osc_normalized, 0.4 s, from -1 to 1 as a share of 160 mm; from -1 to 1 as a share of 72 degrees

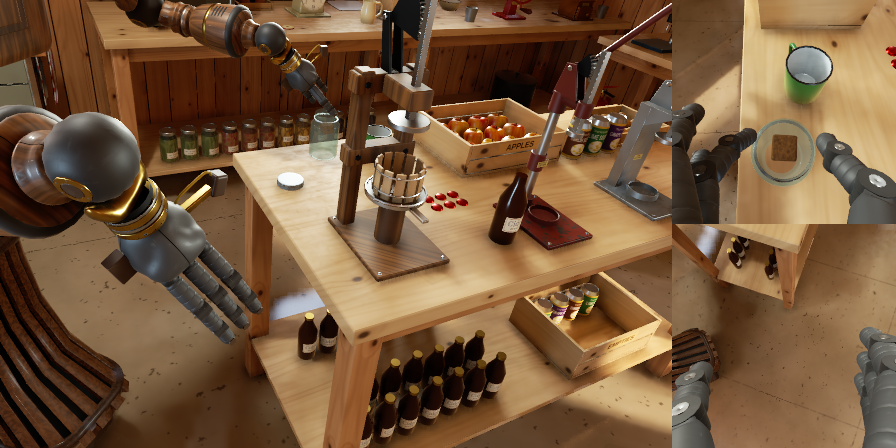R 695 -251 255, 15 40 -90, 93 -37 -1, 126, tips 0 -75 145, 23 74 147, 0 74 147, -23 74 147. L 561 625 153, 53 42 -74, 61 -79 0, 55, tips 0 39 149, 23 -76 145, 0 -33 151, -23 -76 146. Camera 965 -670 694, -21 80 -56, 94 32 10

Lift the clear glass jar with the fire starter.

[-0.008, -0.010, -0.002, 0.000, 0.000, -0.001, -1.00, 0.000, 0.000, 0.000, 0.000, 0.000, 0.000, 0.000, 0.000, 0.000, 0.000, 0.000, 0.000, 0.001, -0.010, -0.002, 0.000, 0.000, -0.001, -1.00, 0.000, 0.052, -0.018, 0.000, 0.000, 0.000, 0.000, -0.114, -0.033, 0.000, 0.000, 0.000]
